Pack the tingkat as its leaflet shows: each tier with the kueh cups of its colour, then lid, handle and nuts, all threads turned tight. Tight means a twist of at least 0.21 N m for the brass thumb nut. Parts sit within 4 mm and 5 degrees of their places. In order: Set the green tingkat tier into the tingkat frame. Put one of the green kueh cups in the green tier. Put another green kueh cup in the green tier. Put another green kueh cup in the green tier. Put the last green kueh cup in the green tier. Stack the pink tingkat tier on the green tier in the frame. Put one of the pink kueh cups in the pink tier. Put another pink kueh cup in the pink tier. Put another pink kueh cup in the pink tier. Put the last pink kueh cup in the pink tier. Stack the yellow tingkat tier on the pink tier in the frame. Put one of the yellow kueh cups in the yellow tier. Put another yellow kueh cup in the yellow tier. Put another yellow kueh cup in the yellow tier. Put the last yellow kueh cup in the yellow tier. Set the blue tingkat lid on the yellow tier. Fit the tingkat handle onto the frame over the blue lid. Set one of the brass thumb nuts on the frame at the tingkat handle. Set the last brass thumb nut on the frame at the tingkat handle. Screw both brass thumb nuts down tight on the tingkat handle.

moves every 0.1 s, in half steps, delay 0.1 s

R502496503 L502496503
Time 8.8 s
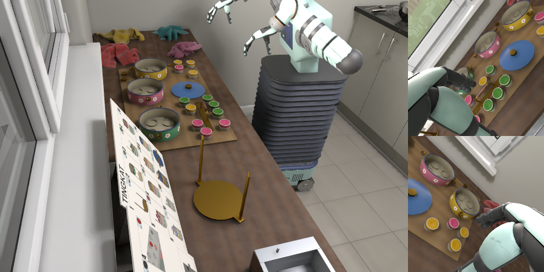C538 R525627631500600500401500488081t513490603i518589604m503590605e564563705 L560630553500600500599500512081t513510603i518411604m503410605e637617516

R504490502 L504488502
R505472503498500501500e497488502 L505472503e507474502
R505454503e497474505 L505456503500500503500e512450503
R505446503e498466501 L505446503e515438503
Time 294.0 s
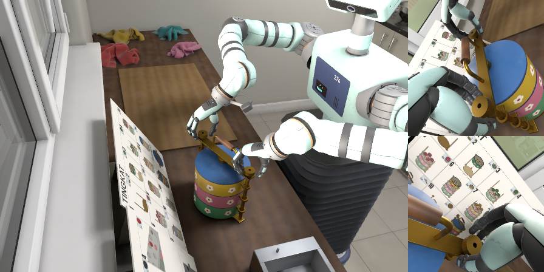C538 R506643434501600501406501465034t512516604i519563605m503563606e530595516 L537644397501600500592499460034t514484605i518437605m503438605e621586355

R502498506497398500500 L501496504500404500500t499500500
R501498504499400498500 L500496503500402500500
R500498503499400498500 L498498501500402500500
R500498503497400500500 L500498500497404500500e422466536
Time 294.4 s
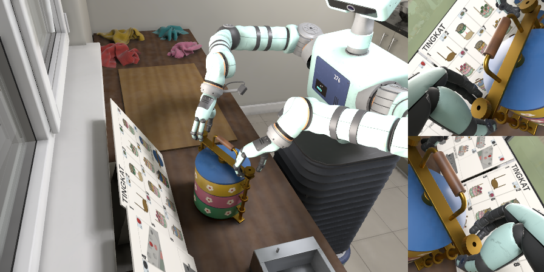C538 R506643435501600502457502410035t513516604i518563605m503563606e526606528 L537643398501600501595499532035t513485605i518437606m504437605e616582357

R501498504497400500500 L501498502497402500500
R501496504497398500500 L500496503499402498500
R502498503497406500500 L502496503499410498500
R504498502498442501500 L504496502497444500500
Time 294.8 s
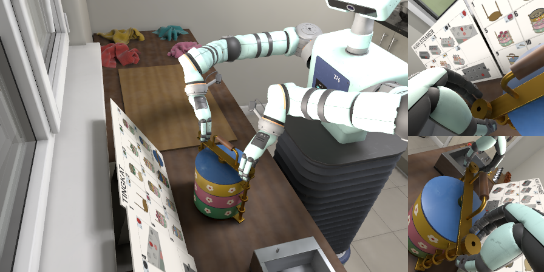C538 R506643435501600501531500405035t513516604i518563605m503563606e528613522 L536643398500600501550499587035t513485605i518437606m504437605e600574367

R504496502498480501500 L504496502499480498500
R504494502500496500500
hold
hold
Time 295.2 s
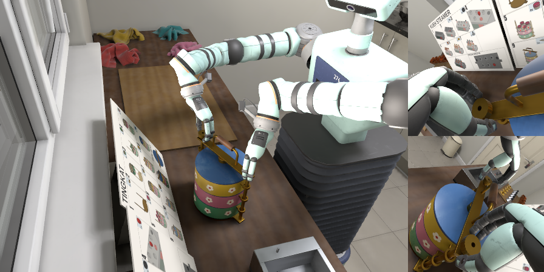C538 R506643435501600500547499412035t513516604i518563605m503563606e530613515 L536643398500600501535499594035t513485605i518437606m504437605e595571372

R502498503
hold
L501498502
L501498502
hold
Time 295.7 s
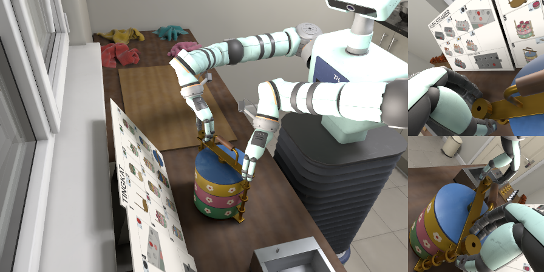C538 R506643435501600500547500412035t513516604i518563605m503563606e530613515 L536643398500600501535499594035t513485605i518437606m504437605e595571372

hold
R501496502500502503500t500506500i500495500m501494500 L501496502t500495500i500506500m500505500
R501494502 L501496502498500501500
Ri500494500m500494500 Lt500495500i500506500m500505500
Rt500502500i500494500m500494500 L501496502498502501500t499500500i500506500m500505500
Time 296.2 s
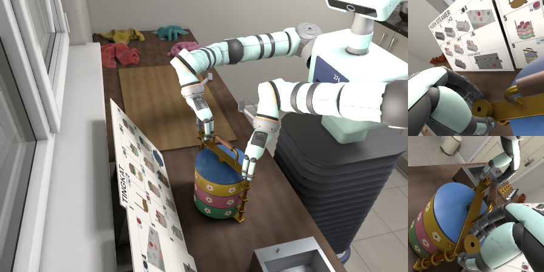C538 R506643435500600500546500411026t513520605i518559605m504558606e530613516 L536643398500600500535500594027t513481605i518442606m504441605e595571372

R504496502500502500500t500499500i500494500m500494500 Li500506500m500505500
Rt500501499i500498499m500499499 Li500506500m500505500
Rt500507499i500497499m500499499 L504496502500502500500i500501500m500505500
R501498504498504501500t501514497i500494498m500498498 L504496505500504500500t500497500i500503499m499500500
